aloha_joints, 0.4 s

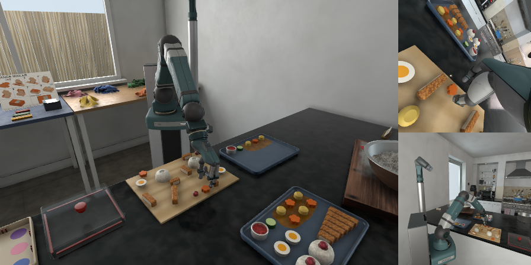R joints -17 35 95 12 -19, 667 188 55, 10 -17 -98, 85 53 0, 27, tips 15 18 125, 15 75 125, 6 44 74. Torso joints 640. Base. Camera 1297 139 523, -91 4 -42, 5 100 -1
[-0.296, 0.604, 1.662, 0.205, -0.333, 0.28, 0.015, 0.018, 0.125, 0.015, 0.075, 0.125, 0.006, 0.044, 0.074, 0.640, 0.000, 0.000, 0.000]

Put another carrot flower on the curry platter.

[-0.295, 0.654, 1.676, 0.141, -0.334, 0.21, 0.015, 0.022, 0.124, 0.015, 0.071, 0.125, 0.006, 0.044, 0.072, 0.640, 0.000, 0.000, 0.001]
